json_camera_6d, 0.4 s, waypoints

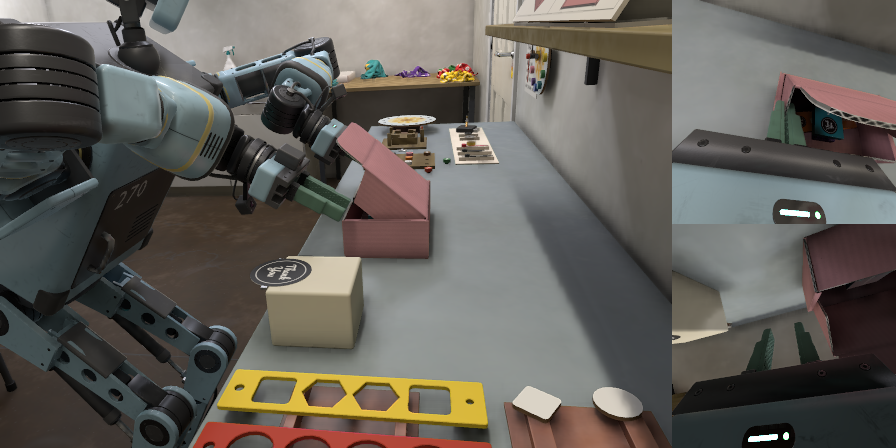R 3 -25 745, 88 47 -1, 22 -39 89, 30. L 77 -113 974, 86 51 3, -19 37 -91, 2. Base. Camera 349, -7 -93 -36
{"right": {"position": [0.003, -0.025, 0.745], "rotation": [-0.414, 0.791, 0.450, 0.221, -0.392, 0.893], "gripper": 0.030}, "left": {"position": [0.077, -0.113, 0.974], "rotation": [0.474, -0.779, -0.410, -0.186, 0.366, -0.912], "gripper": 0.002}, "base": [0.000, 0.000, 0.000]}

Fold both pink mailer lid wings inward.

{"right": {"position": [0.064, -0.017, 0.706], "rotation": [-0.666, 0.623, 0.410, 0.205, -0.376, 0.904], "gripper": 0.030}, "left": {"position": [0.086, -0.137, 0.967], "rotation": [0.640, -0.624, -0.449, -0.235, 0.397, -0.887], "gripper": 0.000}, "base": [0.000, 0.000, 0.000]}
